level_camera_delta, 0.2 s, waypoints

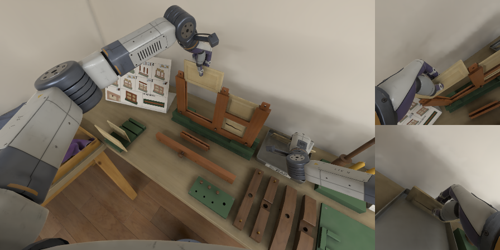R 488 630 416, 32 84 44, 47 -55 69, 5, tips 16 38 125, 21 58 126, 4 58 126, -10 41 66, -21 39 60. L 60 352 572, 3 100 1, -61 3 -79, 5, tips 16 -37 125, 22 -57 127, 5 -56 126, -10 -40 66, -22 -39 59. Base. Head 4 50. Camera 697, 0 77 64, 100 0 0

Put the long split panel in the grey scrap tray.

R500500500500500500495t500523491i499487494m501492496l500500500 L500505500500500500495t500477490i499510497m500513494r500500499l500500500 B500500500
